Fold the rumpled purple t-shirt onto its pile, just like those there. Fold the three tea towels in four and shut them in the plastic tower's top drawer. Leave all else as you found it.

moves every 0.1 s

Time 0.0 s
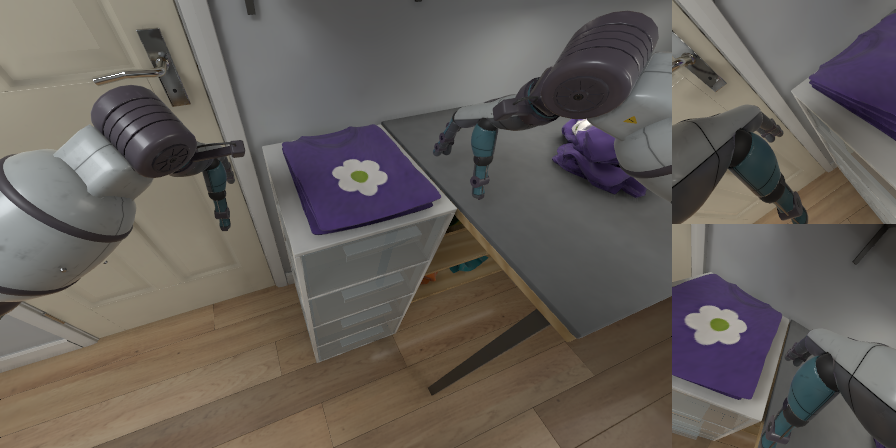C549 R565581368500600500476500597119t521486652i530630654m506630655e664559281 L441595361500600501524501403119t522514652i530370654m506370654e367585264 E486549

hold
E490496
E465486
E431473
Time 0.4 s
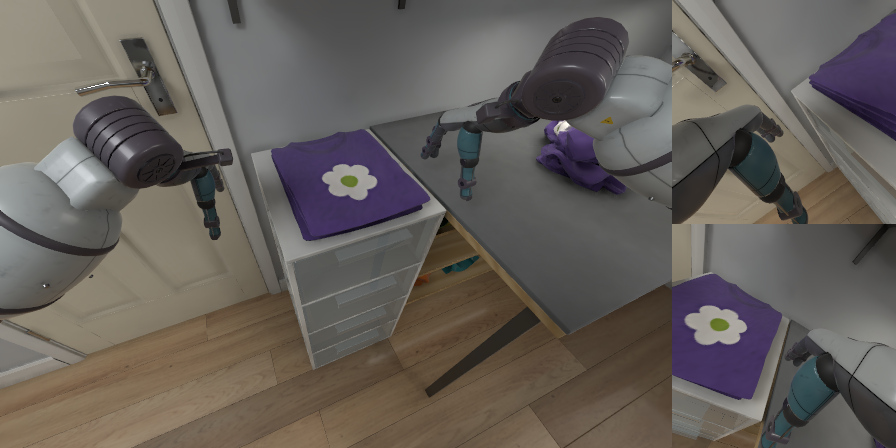C547 R556581372500600500469500595119t521486652i530630654m506630655e660559292 L432595355500600501531501405119t522514652i530370654m506370654e366586253 E482547

E401462
E385456
E389458
E413467
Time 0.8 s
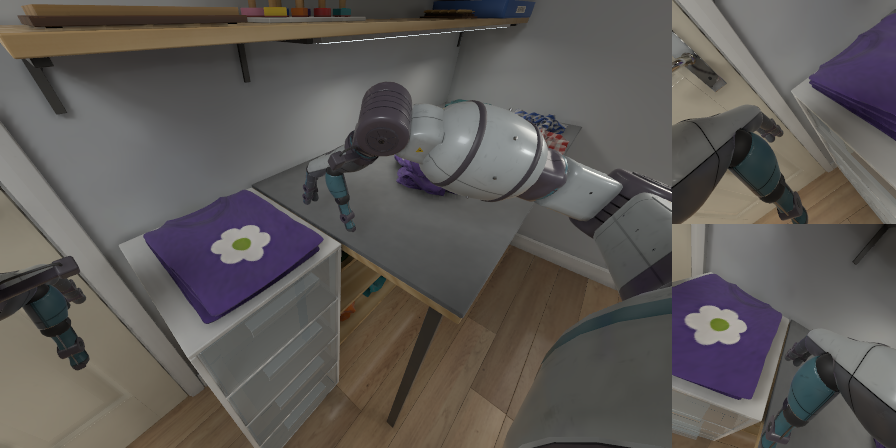C537 R490584379500600500430500571119t521486652i530630654m506630655e619562354 L387598309499600501570501429119t522514652i530370654m506370654e372588188 E456537

E448480
hold
hold
hold
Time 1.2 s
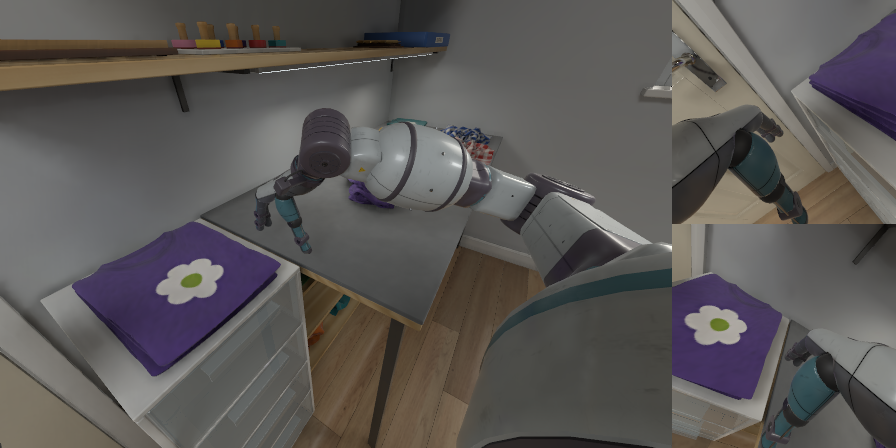C534 R471585375500600500421500562119t521486652i530630654m506630655e603563367 L378599293499600501579501438119t522514652i530370654m506370654e379589171 E449534

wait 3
E495498
E476488
E446472
E418458
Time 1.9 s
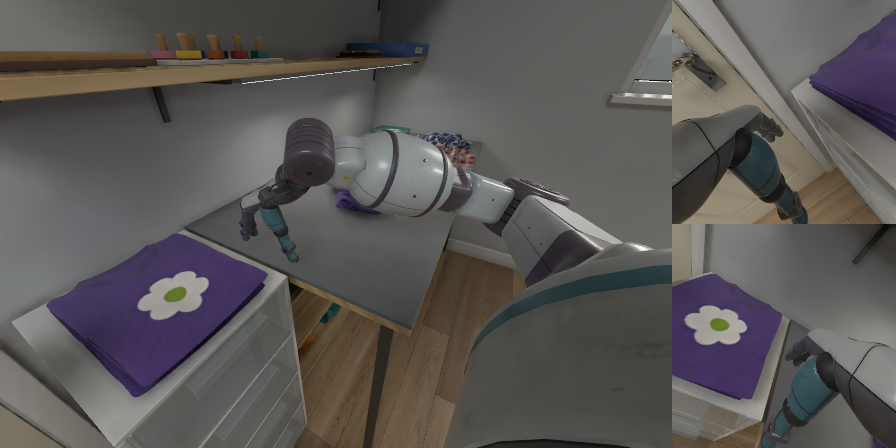C532 R459585372500600500417500555119t521486652i530630654m506630655e591564374 L374600282499600501584501445119t522514652i530370654m506370654e384590161 E444532

E404451
E413456
E441470
hold
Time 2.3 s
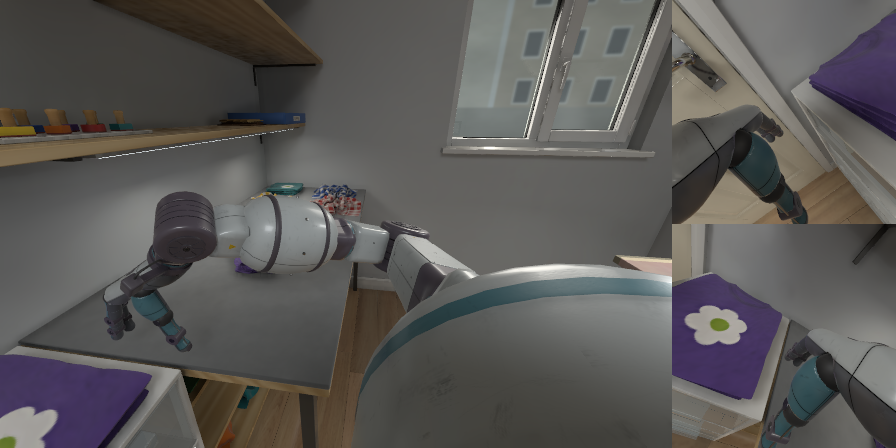C521 R412589345500600500402500522119t521486652i530630654m506630655e535567395 L364603231499600500598501479119t522514652i530370654m506370654e418593121 E423521

hold
hold
hold
hold
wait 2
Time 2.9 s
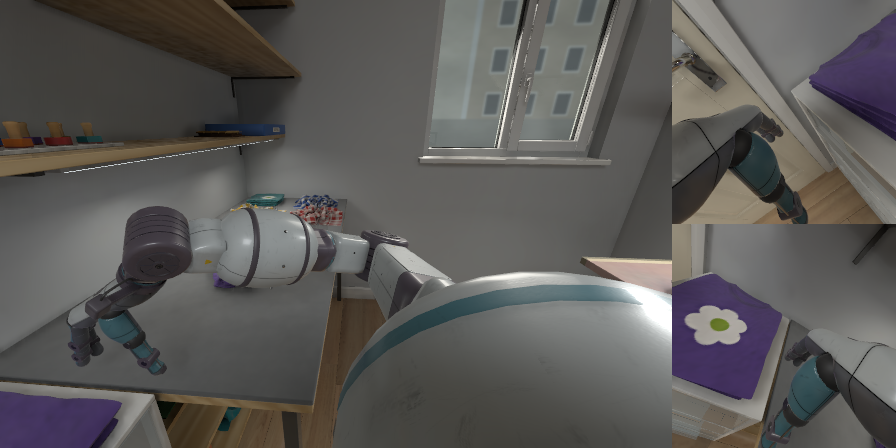C520 R408589341500600500402500517119t521486652i530630654m506630655e528568396 L364604225499600500598501483119t522514652i530370654m506370654e422594118 E420520

B494500502
B481500505
B467500508
B454500511
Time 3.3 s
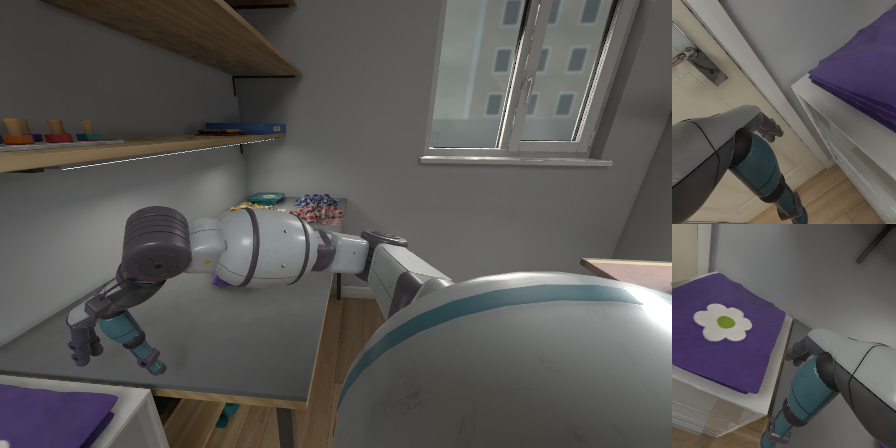C520 R408590341500600500402500517119t521486652i530630654m506630655e529567395 L365604225500600500599500483119t522514652i530370654m506370654e424594117 E420520

B445499513
B439499515
B438499516
B440499515
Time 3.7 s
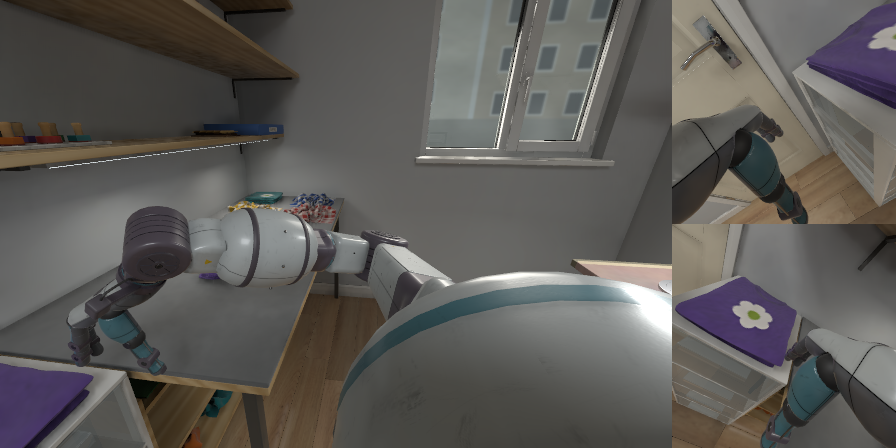C520 R408589341500600500402500517119t521486652i530630654m506630655e528568396 L364604225499600500598501483119t522514652i530370654m506370654e422594118 E420520

B445499514
B454500511
B465500509
B479500505
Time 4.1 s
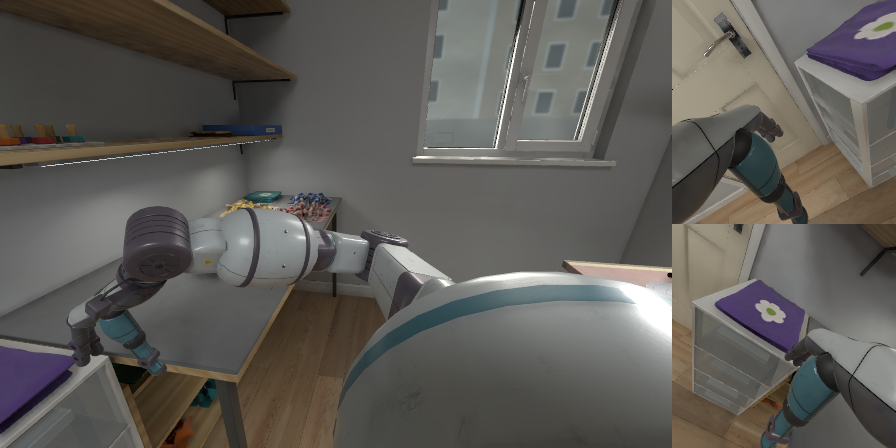C520 R408589341499600500402499517119t521486652i530630654m506630655e527568396 L364603225498600500598502483119t522514652i530370654m506370654e422594118 E420520

hold
hold
hold
hold
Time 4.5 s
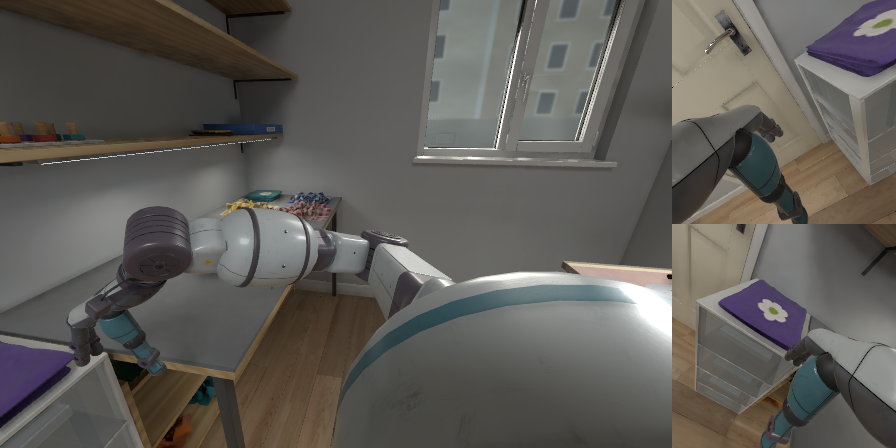C520 R408590341500600500402500517119t521486652i530630654m506630655e529567396 L365604225499600500598501483119t522514652i530370654m506370654e423594117 E420520

hold
hold
hold
hold
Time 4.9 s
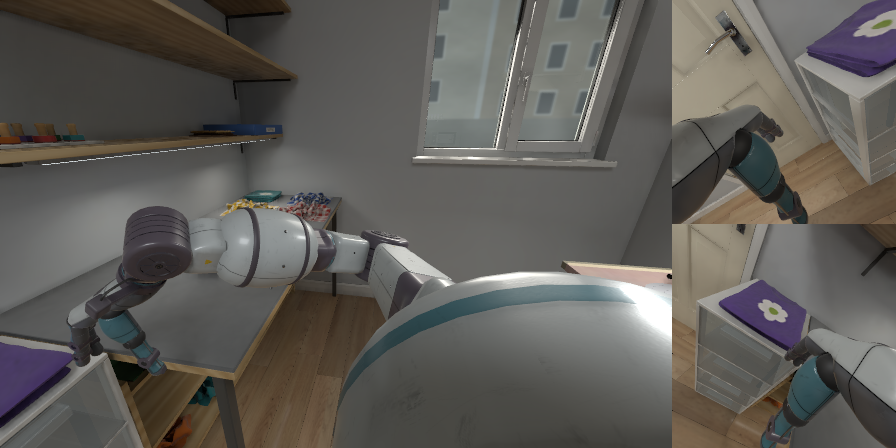C520 R408589341500600500402500517119t521486652i530630654m506630655e528567396 L364604225499600500598501483119t522514652i530370654m506370654e422594118 E420520

hold
hold
R500499500 L500499500
R500496500e501495500 L500496500e502502503
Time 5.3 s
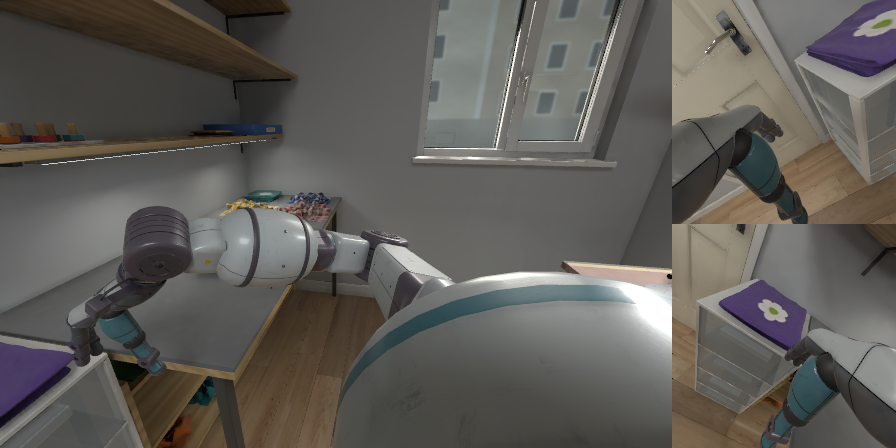C520 R408589341500600500402500517119t521486652i530630654m506630655e528568396 L364604225499600500598501483119t522514652i530370654m506370654e422594118 E420520

R500492500e501488501 L500491500e504503506
R500486500e502483501 L500486500e505499507
R501482500e502481500 L500483500e505494507
R501478500e501479500 L500478500e505490507
